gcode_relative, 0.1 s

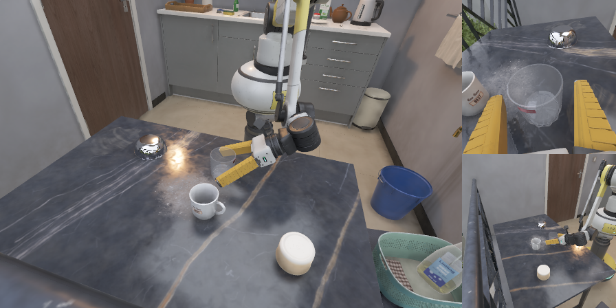R 414 -459 751, -43 -75 -50, -87 50 0, 111. Camera 882 -699 1201, -68 41 -61, 48 88 5

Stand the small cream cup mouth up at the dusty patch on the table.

G91 G1 X0.9 Y1.2 Z6.0 A0.0 B0.0 C0.0 S110.7
